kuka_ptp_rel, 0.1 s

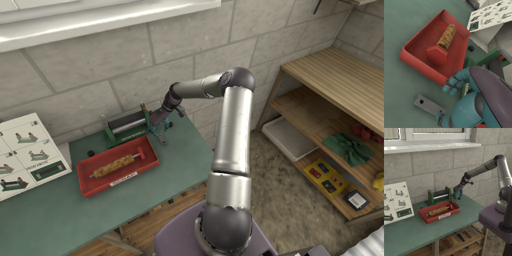R joints 37 66 40 75 1 55 -104, 587 -14 73, 0 2 -100, 3 100 2, 37, tips 15 20 124, 24 73 125, 6 73 125, -10 40 66, -21 39 59. Torso joints 763. Base. Camera 10 116 803, 55 -30 -78, -47 -88 0

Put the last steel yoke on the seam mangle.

PTP_REL {A1 -0.23, A2 1.22, A3 -0.24, A4 -0.38, A5 -0.40, A6 -0.42, A7 -0.74}
GRIP(37.6)
